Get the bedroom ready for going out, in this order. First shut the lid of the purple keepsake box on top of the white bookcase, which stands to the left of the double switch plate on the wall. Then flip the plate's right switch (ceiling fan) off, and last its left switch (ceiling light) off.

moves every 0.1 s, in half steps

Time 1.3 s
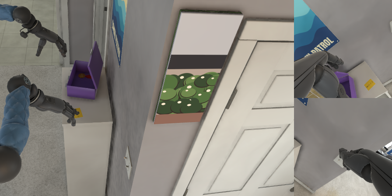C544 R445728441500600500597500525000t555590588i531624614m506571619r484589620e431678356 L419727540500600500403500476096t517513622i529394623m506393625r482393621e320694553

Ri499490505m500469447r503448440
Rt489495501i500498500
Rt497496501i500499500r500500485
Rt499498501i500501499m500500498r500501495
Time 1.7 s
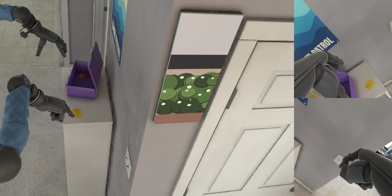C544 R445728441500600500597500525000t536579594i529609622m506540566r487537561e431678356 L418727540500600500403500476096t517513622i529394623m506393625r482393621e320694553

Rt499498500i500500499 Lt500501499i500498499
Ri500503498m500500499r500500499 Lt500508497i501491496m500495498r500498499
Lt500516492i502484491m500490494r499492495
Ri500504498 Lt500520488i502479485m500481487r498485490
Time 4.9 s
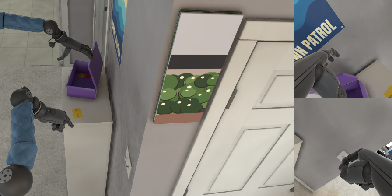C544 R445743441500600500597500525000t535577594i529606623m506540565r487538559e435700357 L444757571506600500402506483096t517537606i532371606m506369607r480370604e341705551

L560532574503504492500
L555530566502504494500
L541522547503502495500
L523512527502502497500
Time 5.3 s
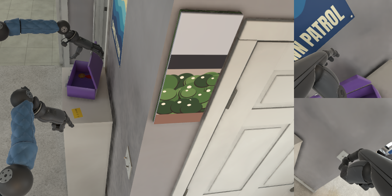C544 R445743441500600500597500525000t535577594i529606623m506540565r487538559e435700357 L456764585510600501402510485096t517537606i532371606m506369607r480370604e358712550

L508500510
L500496500501500498500
hold
hold
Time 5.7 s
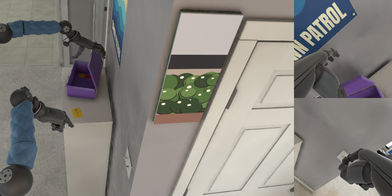C544 R445743441500600500597500525000t535577594i529606623m506540565r487538559e435700357 L457764587511599501402511486096t517537606i532371606m506369607r480370604e360714549

R499498497
hold
L496496495
L494492494
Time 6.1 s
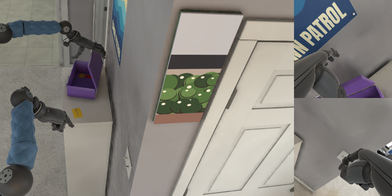C544 R445743441500600500597500525000t535577594i529606623m506540565r487538559e435700357 L457765587511599501402511486096t517537606i532371606m506369607r480370604e360714549

L494492494
hold
hold
L499498494
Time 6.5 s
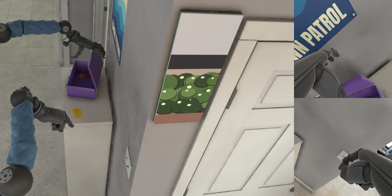C544 R445743441500600500597500525000t535577594i529606623m506540565r487538559e435700357 L457764587511599501402511486096t517537606i532371606m506369607r480370604e359713550

L497512493
L495530492
L497552493
L499568494
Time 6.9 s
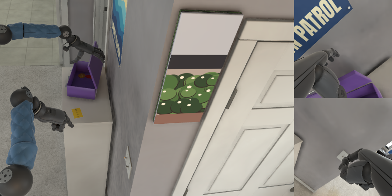C544 R445743441500600500597500525000t535577594i529606623m506540565r487538559e435700357 L457773586511599501402511486096t517537606i532371606m506369607r480370604e359716550

L500574496e521524497
L500572496e529508488
L502552497e531502484
L498532496e526500488
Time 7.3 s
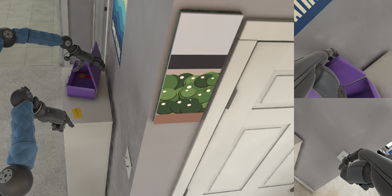C544 R445743441500600500597500525000t535577594i529606623m506540565r487538559e435700357 L458788587511599501402511486096t517537606i532371606m506369607r480370604e364719549

L485516498501500498500e504498498
L471510498500500496500e476500511
L453516499500500496500e448508522
L443524500502500494500e433516526
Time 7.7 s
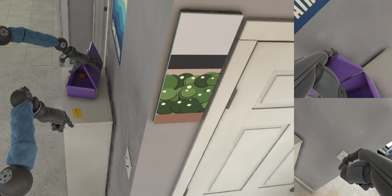C544 R445743441500600500597500525000t535577594i529606623m506540565r487538559e435700357 L451790587515599502402515486096t517537606i532371606m506369607r480370604e359718551

L434536499501500491500
L427546499502500489500
L430552498501500491500
L443550497499500497500
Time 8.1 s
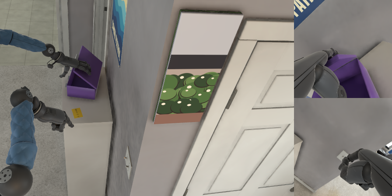C544 R445743441500600500597500525000t535577594i529606623m506540565r487538559e435700357 L437801588521598503403522485096t517537606i532371606m506369607r480370604e342724556

L457538497498500511500
L469522497497500519500
L479514496498500522500
L483514496498500522500
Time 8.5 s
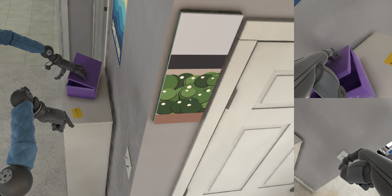C544 R445743441500600500597500525000t535577594i529606623m506540565r487538559e435700357 L431807588508600502401508485096t517537606i532371606m506368607r480369604e342724556

L490512496498500518500
L495514497499500513500m500501501
L496516495
L496518495
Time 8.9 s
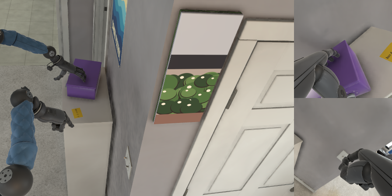C544 R445743441500600500597500525000t535577594i529606623m506540565r487538559e435700357 L430811588501600501401501485096t517537606i532370606m506368607r480369604e347723555

L495518497
L495522497e521508497
L497520498m500503503e522504495
Lm500505504
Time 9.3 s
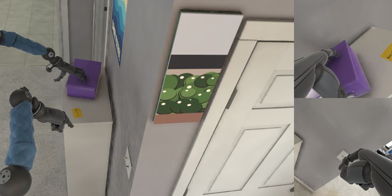C544 R444743441500600500597500525000t535577594i529606623m506540565r487538559e435701357 L430812588505600501401505485096t517537606i532370606m506366605r480369604e347724555

Lm500505505
L495514497m500506506
R501498498 L495512497m500506506
R509506496501500498500 L495502497m500507506
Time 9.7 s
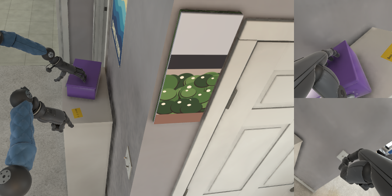C544 R445743441500600500597500525000t535577594i529606623m506540565r487538559e435701357 L430812588505600501401505485096t517537606i532370606m506366606r480369604e347725555

R522516495 L493488496497502512500i500500501m500508506
R541532491500502496500 L495460497m500508505
R557546484503502492500 L494430494
R566554482503502492500 L490406486498500506500m500500499
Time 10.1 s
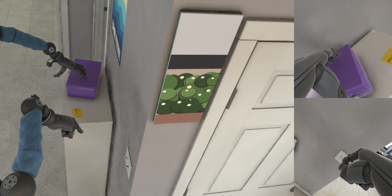C544 R456751440504600501597496524000t535577594i529606623m506540565r487538559e437705354 L430802587501600500401501486096t517537606i532370607m506374611r480370604e346719555

R571558481503502492500 L483400478499500509500m500496497e480440490
R575560483502502489500 L479410473499500513500i500500499e487442487
R576562484502502489500 L479426470498500518500m500497498
R576562484504502490500 L480448475498500515500
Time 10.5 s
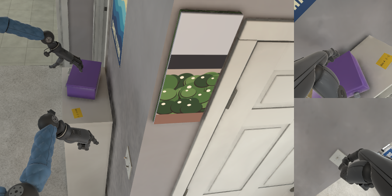C544 R473765437510599502597490522000t535577594i529606623m506540565r487538559e440714351 L426784582491600499401491486096t517537606i532370606m506370608r480370604e342705552

R575562483504502490500 L487466483499500509500m500499499
R575560483502502489500 L492482490
R575560483501502491500
R572558484503502492500
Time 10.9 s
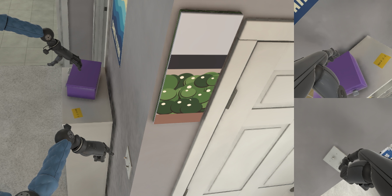C544 R490779434516599503596483521000t535577594i529606623m506540565r487538559e441723350 L424782581488599499402488486096t517537606i532370606m506369607r480370604e341702550

R565552487504502490500
R547536490
R526520493502502497500
R510506495
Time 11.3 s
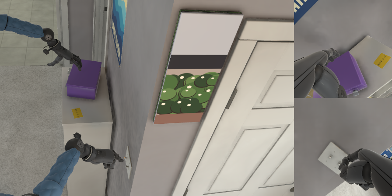C544 R500787432520598504596480519000t535577594i529606623m506540565r487538559e442729351 L424782581488599499402488486096t517537606i532370606m506369607r480370604e341702550

R499500497501500498500
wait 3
L498496496
R498496496
R497494493
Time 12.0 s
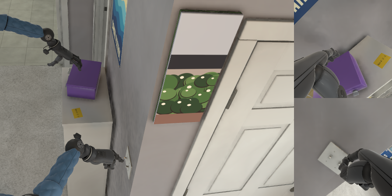C544 R500787432520598504596479519000t535577594i529606623m506540565r487538559e442730351 L424782581488599499402488486096t517537606i532370606m506369607r480370604e341702550

hold
R498496496
hold
hold
R507504497
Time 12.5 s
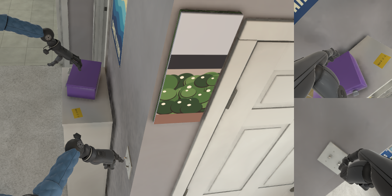C544 R500786432520598504596479519000t535577594i529606623m506540565r487538559e442730350 L424782581488599499402488486096t517537606i532370606m506369607r480370604e341702550

R517512496
R519522496
R517530496
R509532496
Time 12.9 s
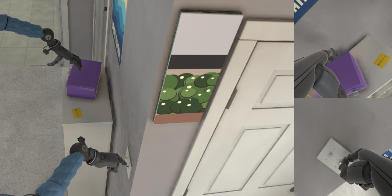C544 R504792432520598504596479519000t535577594i529606623m506540565r487538559e442733352 L424782581488599499402488486096t517537606i532370606m506369607r480370604e341702550

R502532497
R498532496
R498532496i500503498
R499538497i500504498
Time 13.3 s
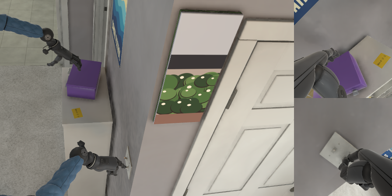C544 R504799432521598505596478519000t535577594i529606623m506540565r487538559e442736353 L424782581488599499402488486096t517537606i532370606m506369607r480370604e341702550

R501530498i501504497
Ri501505497
R500520496i501505496
hold
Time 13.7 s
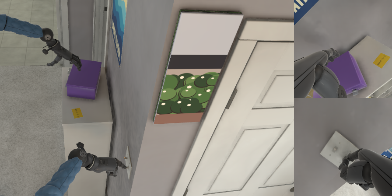C544 R504799432524597506595476519000t535577594i529609622m506540565r487538559e442738353 L424782581488599499402488486096t517537606i532370606m506369607r480370604e341702550

Ri501504496
R502516497i500503496
R501502498i500503497
R498486499i501506496
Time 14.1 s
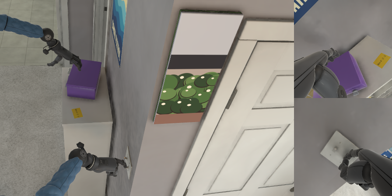C544 R504800432523597505595477519000t535577594i530612617m506540565r487538559e442738353 L424782581488599499402488486096t517537606i532370606m506369607r480370604e341702550

R494456501i500501499
R487432509i500502500 L494494494500500500500
R485440524i500496504 L492494495
R487464539
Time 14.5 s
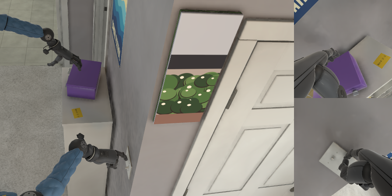C544 R502789436521598504596479519000t535577594i530613618m506540565r487538559e442732355 L424782581488599498402488486096t517537606i532370606m506369607r480370604e341702550

R494492543
R498514537i500498502
R500530519i500499501
R499534502
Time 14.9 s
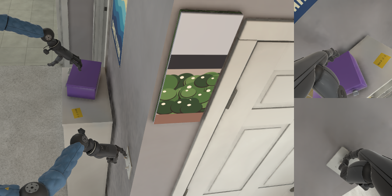C544 R502793443520598504596480519000t535577594i530610621m506540565r487538559e442734363 L424782581488599498402488486096t517537606i532370606m506369607r480370604e341702550

R496536495
R498534496
R498534496 L498496496
R499530497
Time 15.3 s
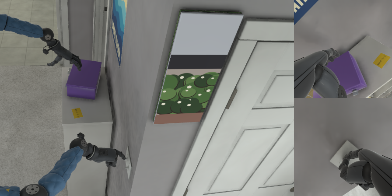C544 R502799443522597505596478519000t535577594i530610620m506540565r487538559e442738364 L424781581488599498402488486096t517537606i532370606m506369607r480370604e341702550

R499524497
hold
Ri500498501
Ri500497501
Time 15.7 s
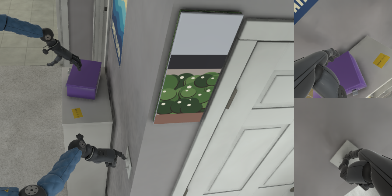C544 R502799443524597506595475518000t535577594i530611620m506540565r487538559e442739364 L424782581488599498402488486096t517537606i532370606m506369607r480370604e342702550

R499516497
R498506496
R492492495
R475472491
